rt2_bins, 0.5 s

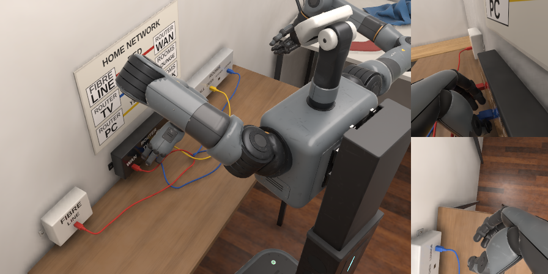R 489 -382 172, 35 82 -46, 0 -49 -87, 25, tips 17 26 123, 25 68 125, 6 67 124, -13 40 67. L 453 240 68, 41 17 -89, 37 -93 -1, 27, tips 17 -25 124, 25 -69 125, 6 -68 125, -13 -40 66. Base. Camera -343 749 1077, 51 -48 -71, -68 -73 0

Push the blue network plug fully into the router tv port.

0 128 127 128 128 128 128 187 128 128 128 128 128 128 128 128 128 128 128 128 119 125 146 128 128 128 187 128 128 128 128 128 128 128 128 128 128 128 128 128 128 128
